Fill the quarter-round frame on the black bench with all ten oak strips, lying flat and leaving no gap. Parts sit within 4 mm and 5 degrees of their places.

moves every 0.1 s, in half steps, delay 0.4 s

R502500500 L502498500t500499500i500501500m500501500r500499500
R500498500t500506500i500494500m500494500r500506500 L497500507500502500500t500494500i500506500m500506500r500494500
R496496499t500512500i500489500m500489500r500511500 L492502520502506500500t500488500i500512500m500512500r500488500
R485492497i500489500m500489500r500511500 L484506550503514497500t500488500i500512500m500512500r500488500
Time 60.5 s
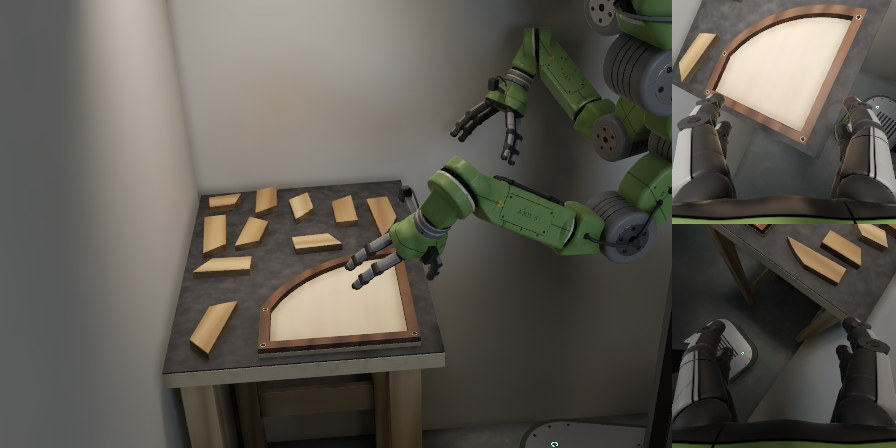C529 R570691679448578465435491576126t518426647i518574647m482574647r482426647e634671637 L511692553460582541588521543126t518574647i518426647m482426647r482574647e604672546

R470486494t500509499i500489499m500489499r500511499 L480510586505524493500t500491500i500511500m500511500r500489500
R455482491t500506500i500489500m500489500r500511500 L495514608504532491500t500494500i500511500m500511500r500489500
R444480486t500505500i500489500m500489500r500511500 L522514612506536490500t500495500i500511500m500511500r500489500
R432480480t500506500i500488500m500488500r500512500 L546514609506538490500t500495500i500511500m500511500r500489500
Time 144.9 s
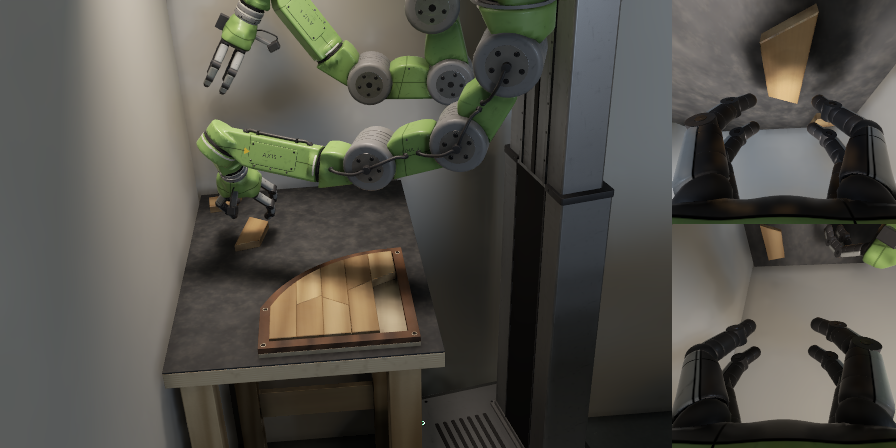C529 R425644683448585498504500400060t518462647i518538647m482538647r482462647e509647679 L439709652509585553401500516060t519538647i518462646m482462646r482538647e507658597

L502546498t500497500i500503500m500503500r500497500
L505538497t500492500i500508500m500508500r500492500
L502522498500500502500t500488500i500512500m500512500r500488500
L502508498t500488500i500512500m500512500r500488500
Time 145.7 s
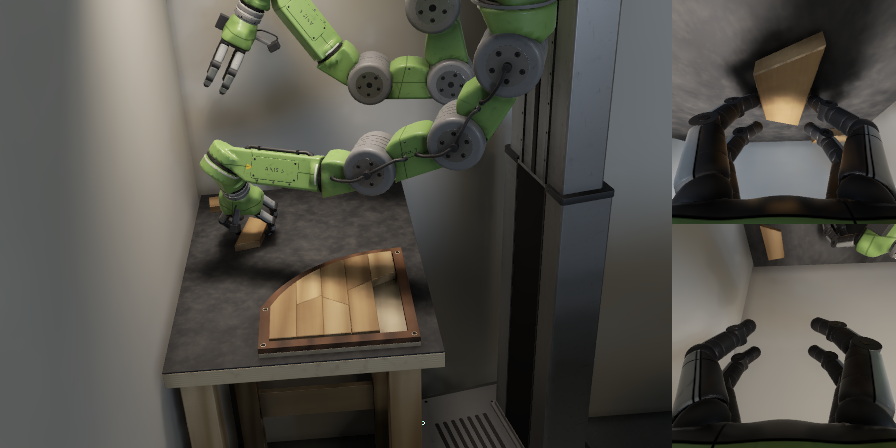C529 R424644683448585497504500400060t518462647i518538647m482538647r482462647e509647679 L438719652509585552401500516048t519531647i518467646m482468646r482532647e507660597

Lm500527484r500473484
Lt499462483i500551473m500523488r500478488
hold
Lm500523487
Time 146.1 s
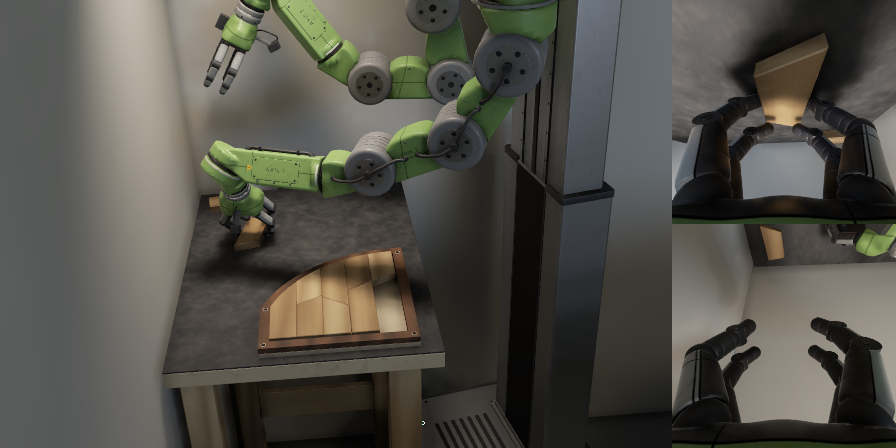C529 R425644683448585497504500400060t518462647i518538647m482538647r482462647e509647679 L438720652508585552401500516043t519529646i518470646m482487641r482511641e507660597

Lr500477486
hold
hold
hold
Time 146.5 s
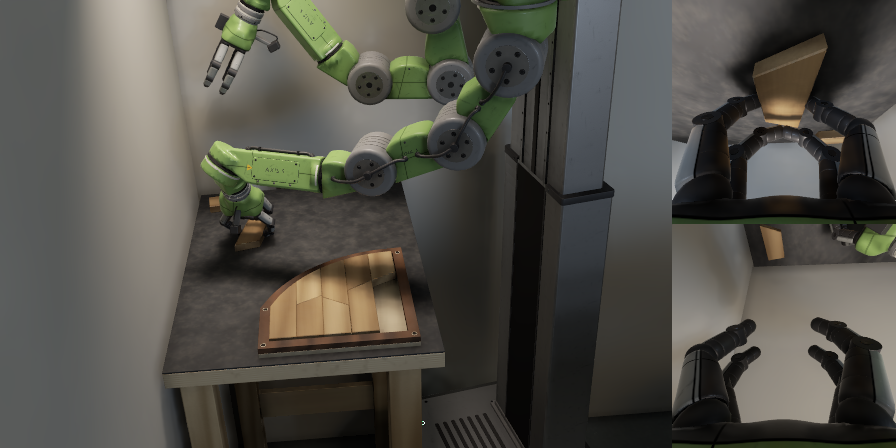C529 R424644683448585497504500400060t518462647i518538647m482538647r482462647e509647679 L438720652508585552401500516042t518528646i518470646m482495639r482504638e507660597

L502496498
hold
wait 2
L502482498
L505464497
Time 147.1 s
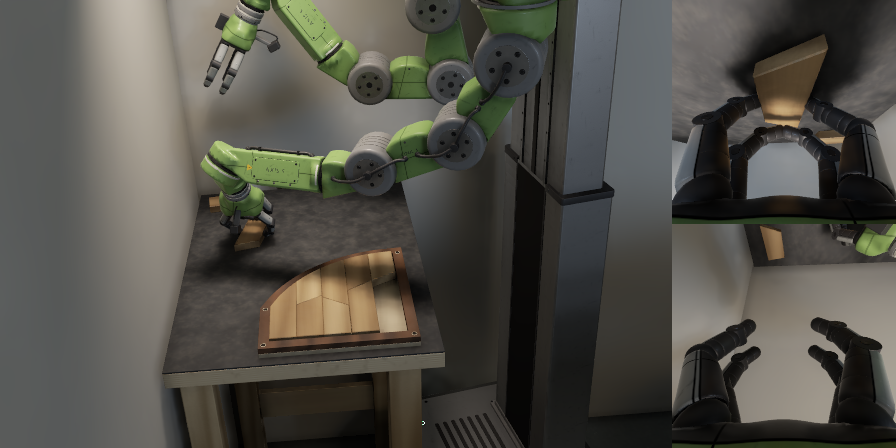C529 R424644683448585497504500400060t518462647i518538647m482538647r482462647e509647679 L438719652508585552401500516042t518528646i518470646m482495639r482504639e507660597

L510444492500492500500
L520438482500480500500
L538456463500458500500
L556482446500436498500
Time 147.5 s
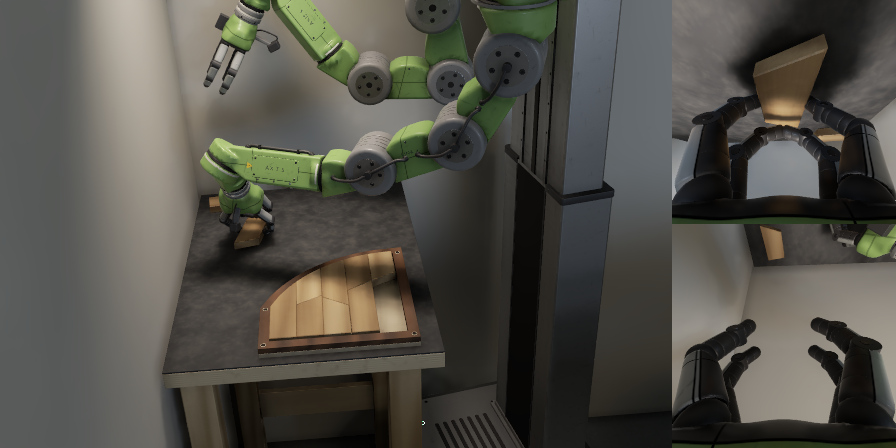C529 R424644683448585497504500400060t518462647i518538647m482538647r482462647e509647679 L438717652508585552401500516042t518528646i518470646m482495639r482504639e507660597

L569496437502420498500
L571498433502414498500t501463483i499552473m500523485
L574500432500412498500i499552473
L572500431500412500500i499552473
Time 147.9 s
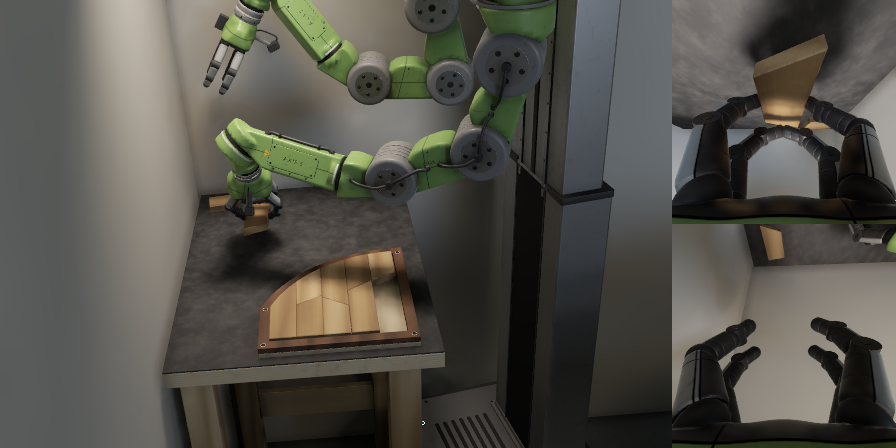C529 R424644683448585497504499400060t518462647i518538647m482538647r482462647e509647679 L443707646495585552400499492042t518528646i518470646m482495639r482504639e517664593

L569502433500412500500i499552472
L569502433500410498500t500463484i499552473
L569502433500410500500i499552473
L569502433500412500500i499552473
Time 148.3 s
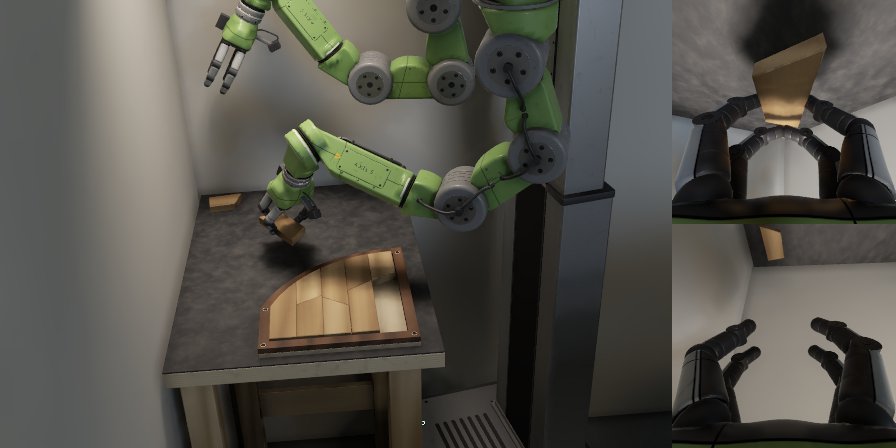C529 R425644683448585497504500400060t518462647i518538647m482538647r482462647e509647679 L458707632465585540425500434042t519528646i518469646m482495639r482504639e547675585

L569502433500410500500t499464484i499551473m500522486r500478486
L567502434500410500500t499465485i499550475r500479487
L565502434500410500500t499466485i499550475m500521487
L563500432500410500500i499549476m500520488r500480488
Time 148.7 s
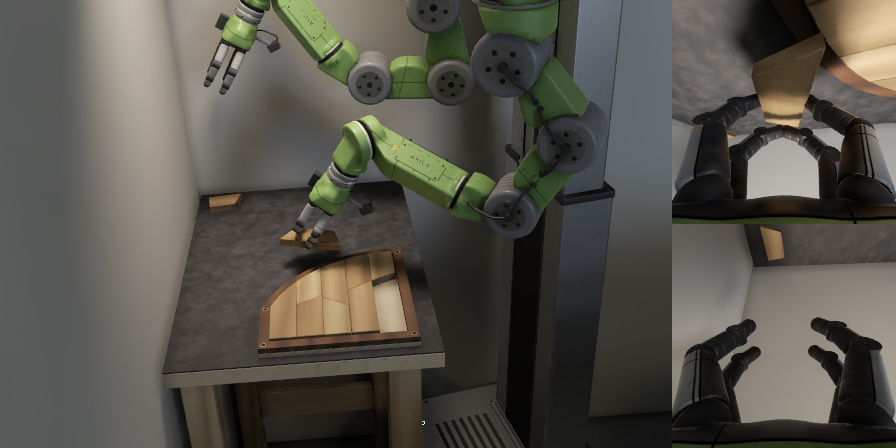C529 R425644683448585497504500400060t518462647i518538647m482538647r482462647e509647679 L472707616448585510482500402042t519527646i518469646m482495639r482504639e569676578

L565502432500410500500i498549476
L565502432498410498500t501466486i498549476
L566502430498410498500i498549476
L564502430498410500500i498549476
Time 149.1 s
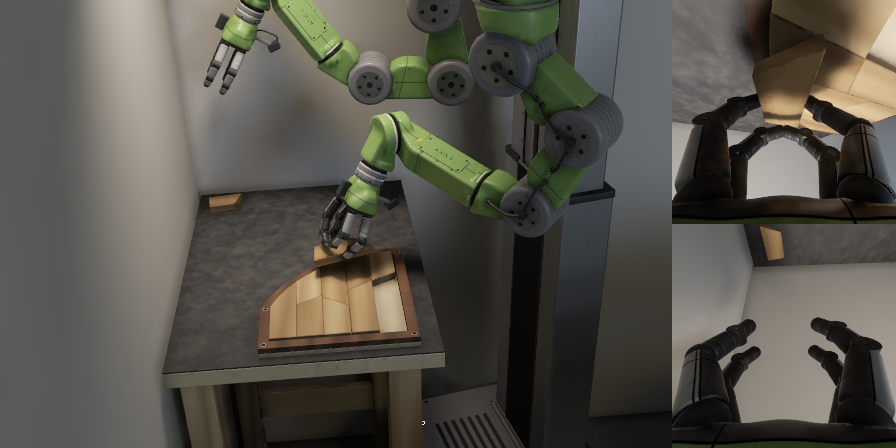C529 R425644683448585498504500400060t518462647i518538647m482538647r482462647e509647679 L486707601452585476546501411042t518528646i518469646m482495639r482504639e576672571

L559506435498416500500i498548476
L551512443500428500500t499467486i498548477m500519489r500481489
L535514462500452500500i498548477
L518512481498476498500i498548477
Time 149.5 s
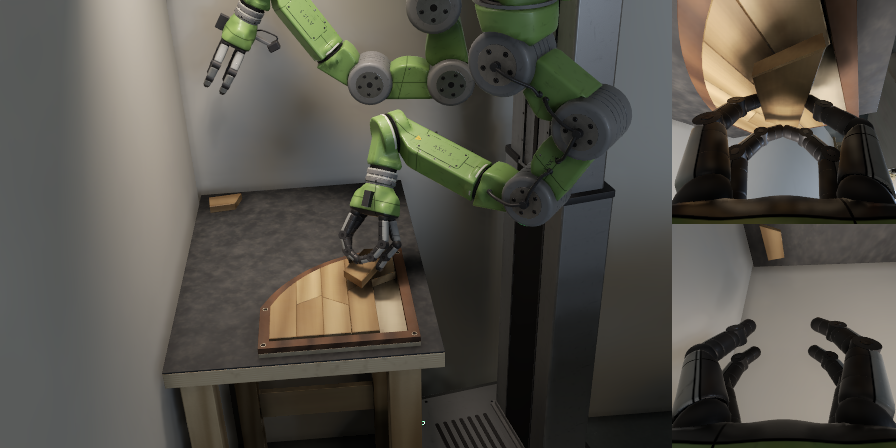C529 R425644683448585498504500400060t518462647i518538647m482538647r482462647e509647679 L501707586477585452591501459042t519528646i518469646m482495640r482504639e577667571

L508506493i498547477
L502502498500498500500i498547477
L502500500i498547477
Li498547478r500482489
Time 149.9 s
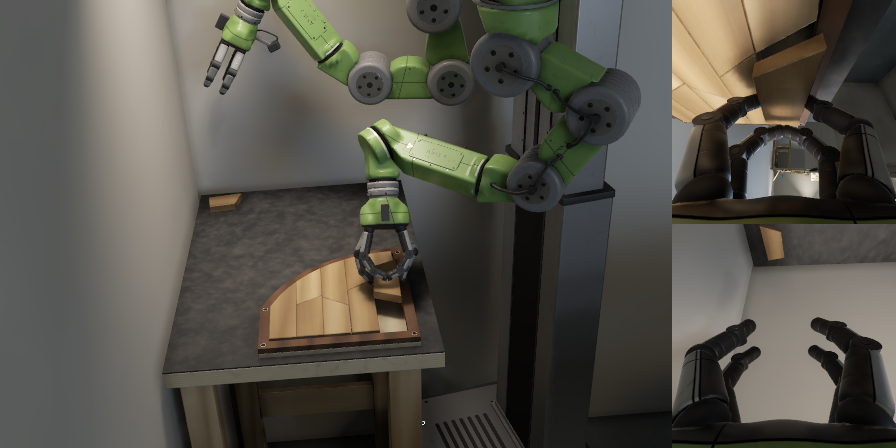C529 R425644683448585498504500400060t518462647i518538647m482538647r482462647e509647679 L510710575500585447600501503042t518528646i518469646m482494640r482505639e578660572

Li498547478
Li498547477
L502500500i498547477
Li498547477
L502500500i498547477
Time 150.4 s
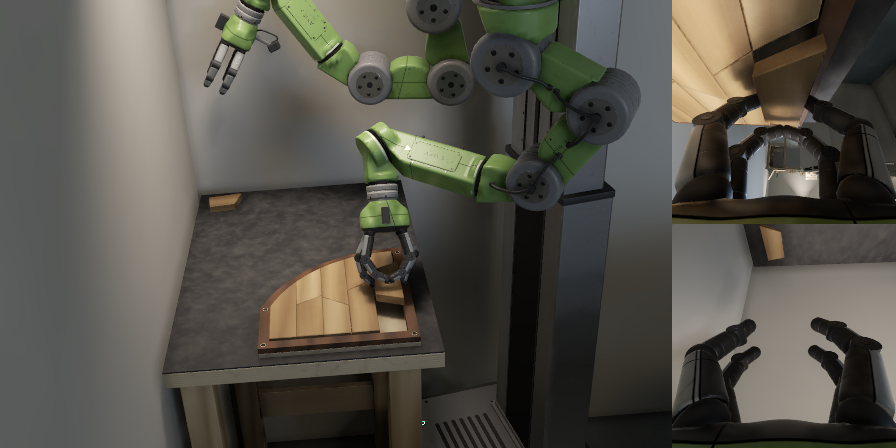C529 R425644683448585498504500400060t518462647i518538647m482538647r482462647e509647679 L510711575502585447600501505042t518528646i518469646m482494640r482505639e578660573

Li498547477
Li498547477
Li498547477
L502502500i498547477
L502508498i498547477
L502512498i497547477e500514500
L502512502i497548477
L499508504i497548477
L494502507i497547477
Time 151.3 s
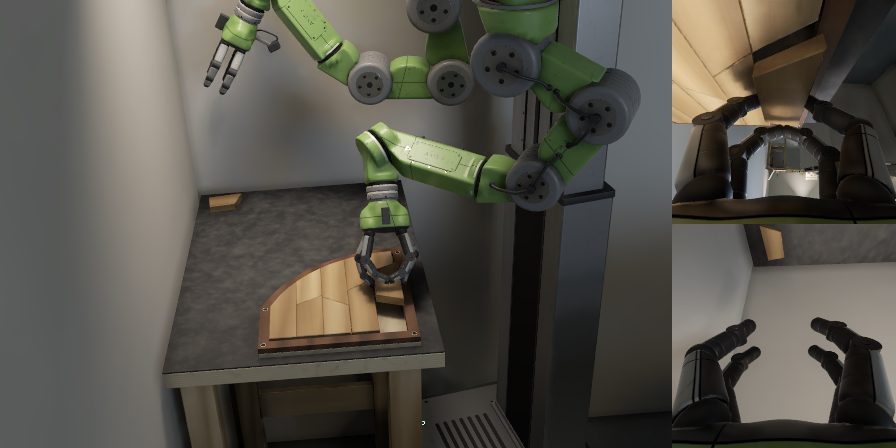C529 R425644683448585498504500400060t518462647i518538647m482538647r482462647e509647679 L510711575502585447600501505042t518528646i518469646m482494640r482505639e578660573

L494502507500500502500i497547477
L497502504501500504500i497547477r500481489
L500504502500498508500t501466486i497548477
L502506502499498514500i497548477
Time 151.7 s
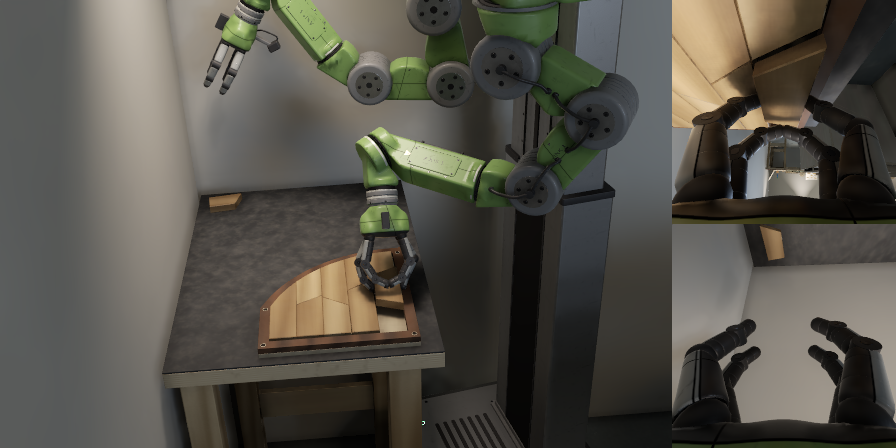C529 R425644683448585498504500400060t518462647i518538647m482538647r482462647e509648679 L510713575502585447600501505042t518528646i518469646m482494640r482505639e577662573

L504506501499500516500t500480494i498529491m500511494r500489494
L502504500499500512500t499498500i500503500m500501500r500499500
L502504500501500506500t499500500i500499500m500499500r500501500
Lt500501500i500498500m500499500r500501500
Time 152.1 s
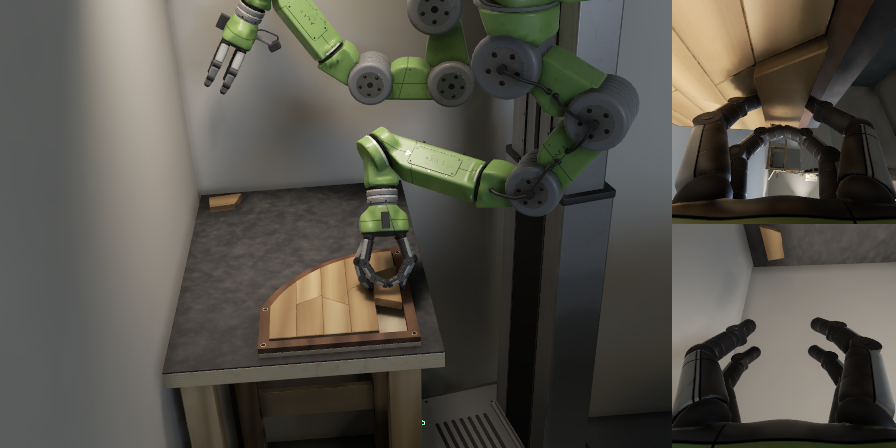C529 R425644683448585498504500400060t518462647i518538647m482538647r482462647e509648679 L509714576499585447600504505042t518528646i518470646m482494640r482505639e577663573

Lt501501500i500498500m500499500r500501500
Lt501502500i500498500m500498500r500502500
L502502500t501509500i500492500m500485503r500515503
Lt501512500i500491500m500477505r500524505
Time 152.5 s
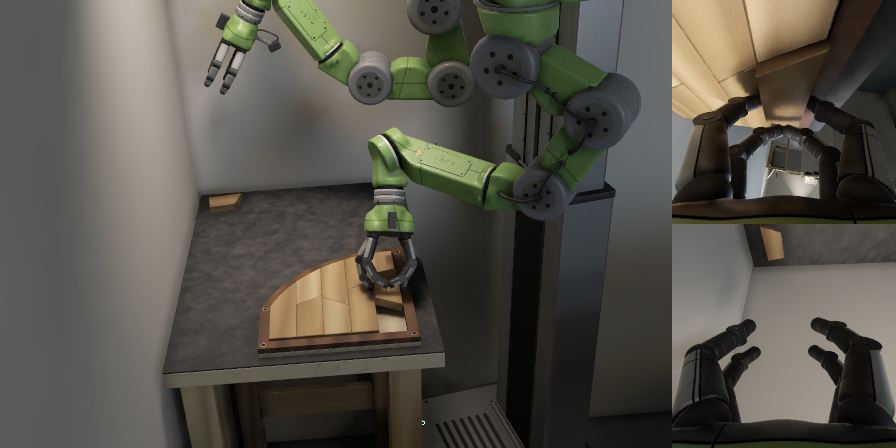C529 R425644683448585498504500400060t518462647i518538647m482538647r482462647e509648679 L510714576492584446599513505045t517530647i518469647m482493641r482506640e581663570

Lt501513500i500494500m500477505r500524505
L504502499t501511500i500499500m500484503r500517504
Lt501509500i500502500m500491501r500510502
Lt501508501i500504500
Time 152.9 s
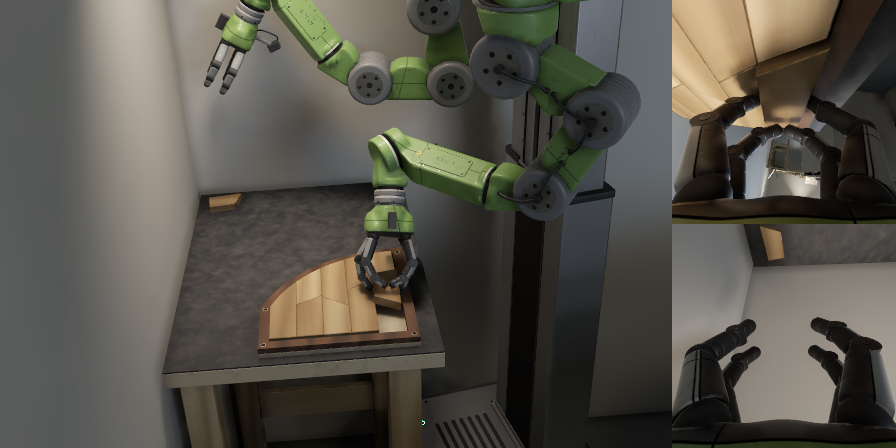C529 R425644683448585498504500400060t518462647i518538647m482538647r482462647e509648679 L510714576492584447599513505050t518532646i518466647m482489641r482510641e581663570

Li500503500
R502502500 L504496499t501505501m500498500
R500512500 L504482499r500501500e500500498
R498534502500498498500e500508500 L504458493t500500501e502506500
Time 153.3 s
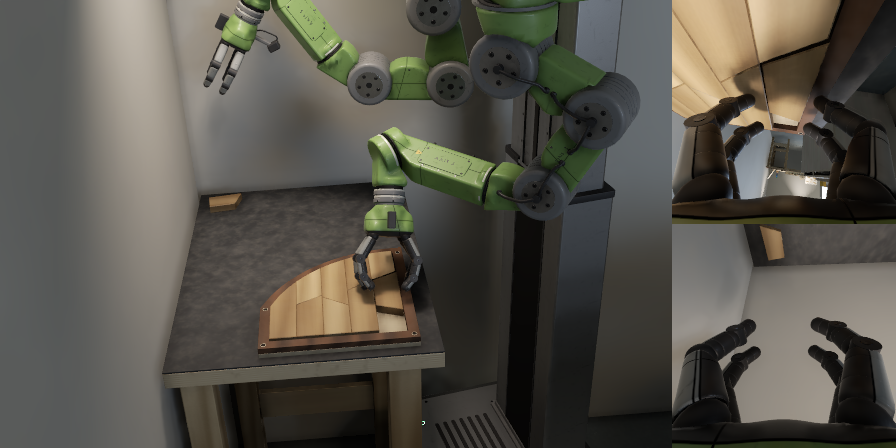C529 R424644683448585498504500400060t518462647i518538647m482538647r482462647e509648679 L509714576492584447599513505064t518541646i518460647m482467646r482534646e581663570

R491564504500496498500e506506499 L501434478t499494500e507502504
R488592508500494498500e516510499 L495428454t499492500e510500510
R486608509500494498500 L485438425t499492499
R486616509500494498500 L471446406t500495500
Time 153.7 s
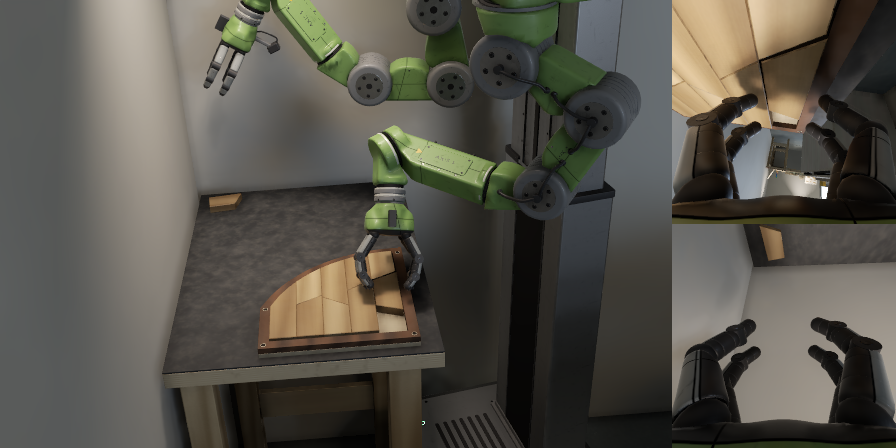C529 R424645683448585497504500400060t518462647i518538647m482538647r482462647e509649679 L510712576492584447599513505067t519546647i518463647m482464646r482536647e581663570

R484618509500494498500 L454448398
R482616508501494496500 L438448397
R479616510501494496500 L430448395
R482612508501492496500 L432448394498500502500
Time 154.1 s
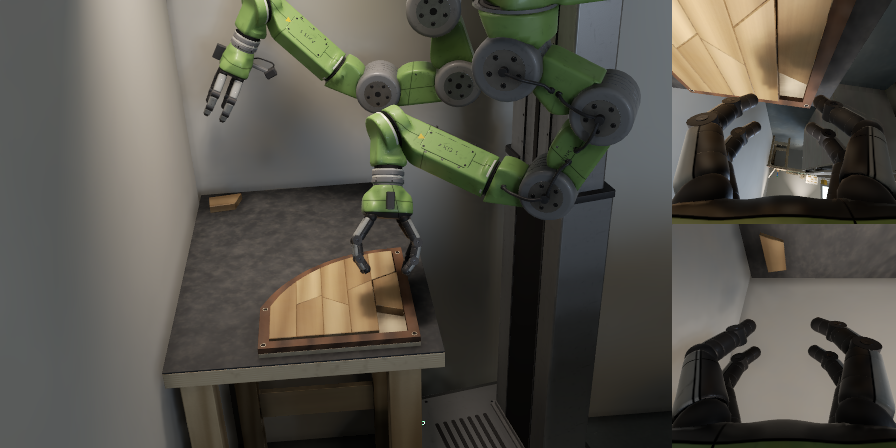C529 R421664684451587496508500400060t518462647i518538647m482538647r482462647e514655679 L508698566492584447599513505060t518539647i518463647m482464646r482536647e583665573

R484604507501494496500 L443448394
R489584506500496498500 L461448396
R495550503 L480448400498504502500
R500522502502498500500 L500448402498512500500
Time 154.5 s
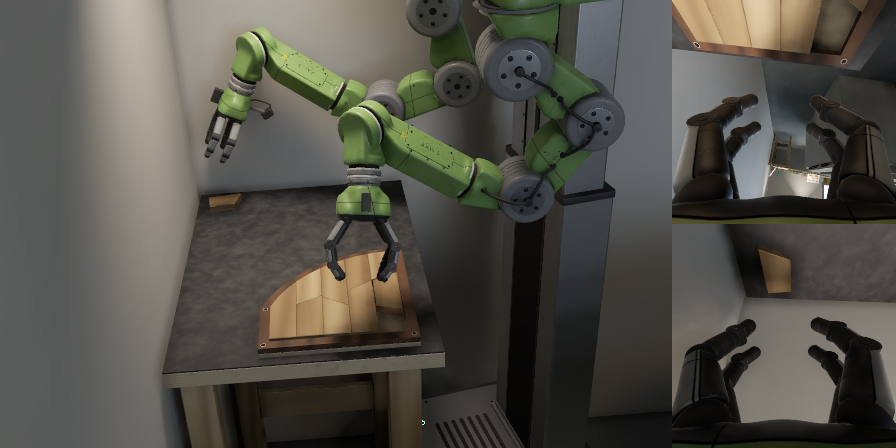C529 R417690686454589494513500401060t518462647i518538647m482538647r482462647e515666680 L496687544492585447599512505057t519536647i518463647m482464646r482536647e569669580

L516448403498526498500
L528450406497538493500
L538450406498546491500
L554452407498548491500
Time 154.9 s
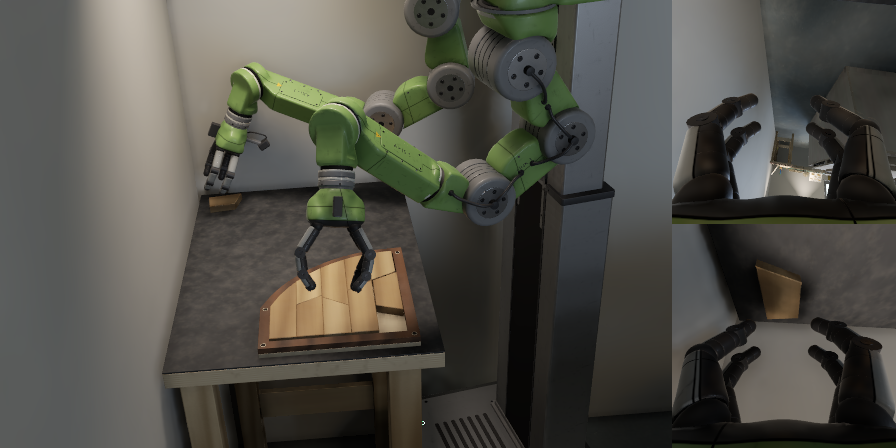C529 R414708687456590492516499401060t518462647i518538647m482538647r482462647e515671680 L486676522492585447599512504057t519536647i518463647m482464646r482536647e552667575

L578454412495550493500
L598458425493546492500
R504498501 L614466444495538493500
L620478466497526495500
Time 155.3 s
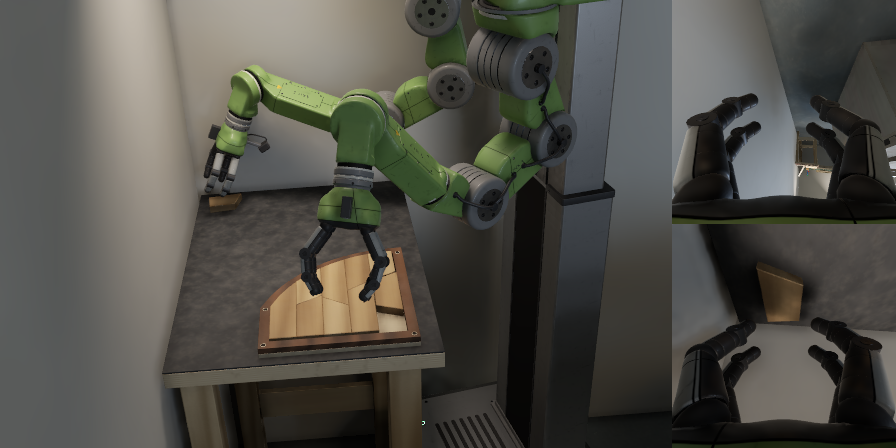C529 R414709688456590493517500401060t518462647i518538647m482538647r482462647e515671680 L492665501482585451597508479057t519536647i518463647m482464646r482536647e548664566

L614492491496512497500
L596500508
L573502511500500498500
L549502508
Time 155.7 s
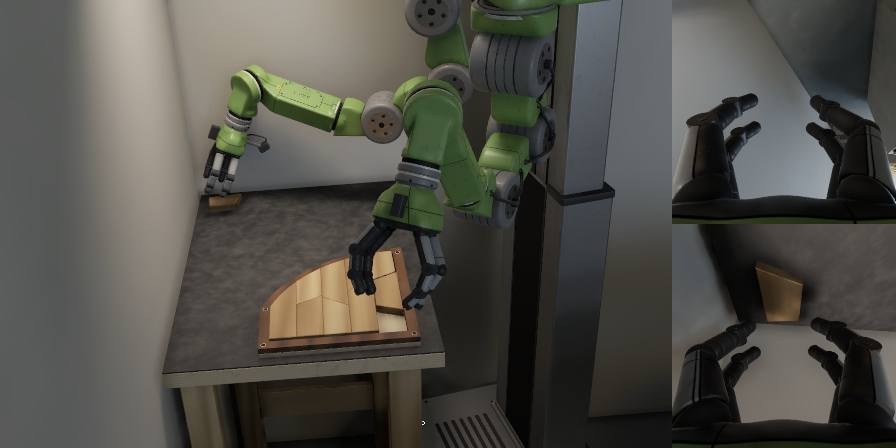C529 R414709687456590493517500401060t518462647i518538647m482538647r482462647e515671680 L511657485471585457585502447057t519536647i518463647m482464646r482536647e554660558

L526502503
L512502501
L506500499
hold
